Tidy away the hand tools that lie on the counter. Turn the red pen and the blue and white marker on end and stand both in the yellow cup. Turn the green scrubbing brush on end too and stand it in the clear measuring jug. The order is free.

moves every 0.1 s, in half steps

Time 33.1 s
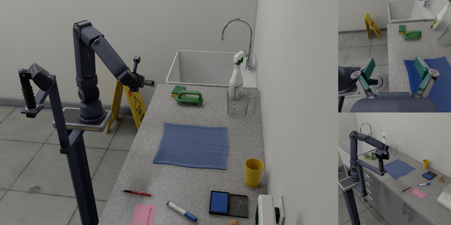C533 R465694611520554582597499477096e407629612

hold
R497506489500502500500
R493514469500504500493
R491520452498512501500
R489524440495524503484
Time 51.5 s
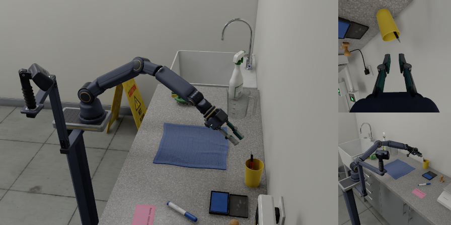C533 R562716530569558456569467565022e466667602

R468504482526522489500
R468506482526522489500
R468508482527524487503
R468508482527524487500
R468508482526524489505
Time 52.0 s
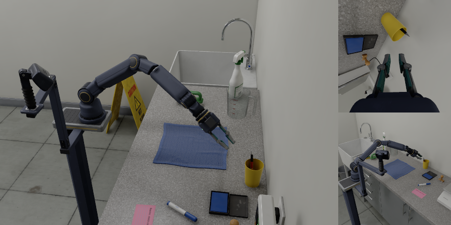C533 R553718525567561457575444537022e463663600

R468510482526524489500
R468510482526524489504
R468508480527524487500
R468508480524526488500
R470508483524526488500
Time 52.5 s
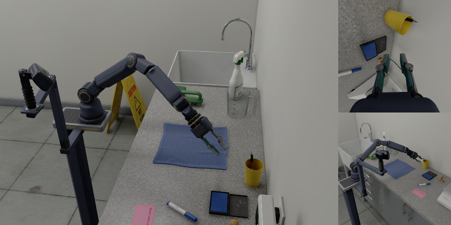C533 R544720520563564457572431503027e461661599

R470508483524524488504
R468508482524524488500
R466508482524526488500
R468508480525526487500
R470510483524526488500
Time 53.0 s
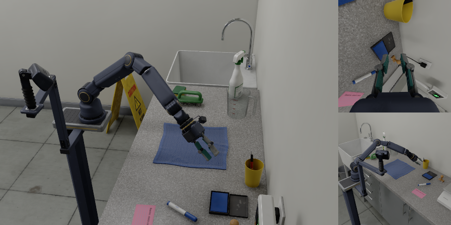C533 R535722515561567457560426469031e459660596

R468510482524526488500
R468508482522526488504
R468508482522528488500
R470508483524528488506
R468508482524526488500e501504496
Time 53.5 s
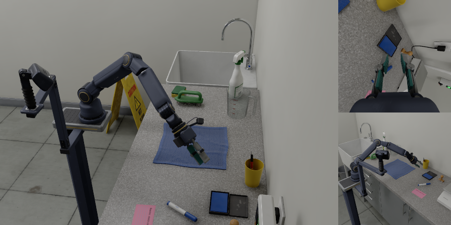C533 R526725510557570458539431439034e458659595

R468510482522526488500
R470510483522528488500
R468510480522528488500
R468510482522528490500
R470512483522528490500
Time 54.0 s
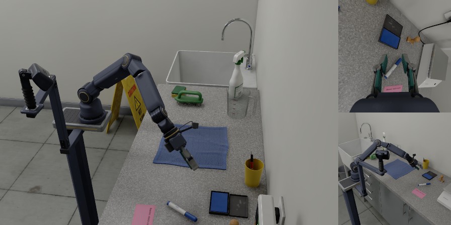C533 R517727505554573458512444418037e457660593

R470514483522528488500
R470514483522528488500
R469514485520528489500
R471514485520528489500
R472516483520530489500
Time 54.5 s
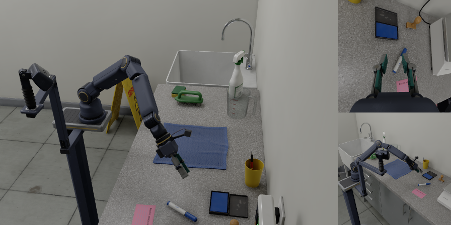C533 R509731500551575459483462409037e456661589

R471518485520530489500
R470520487520528487500
R471522485520528487500
R475522486520530489500
R477522487520530489500
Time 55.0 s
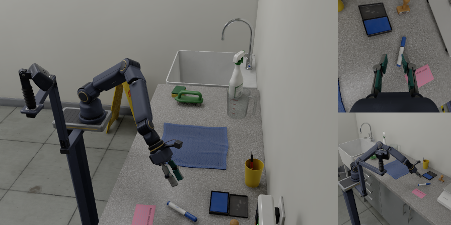C533 R501738496548578460451486414037e456663585

R476524489519528491500
R478526491517524492500
R478526489513522491500
R478530489511518493500
R479532492507510498500
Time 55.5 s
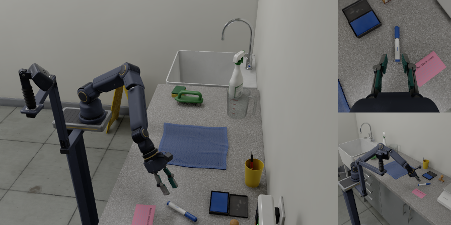C533 R495745493546580461436499423037e456666582

R483528493502504499500e503514488
R489518495
R494508498
hold
hold
hold
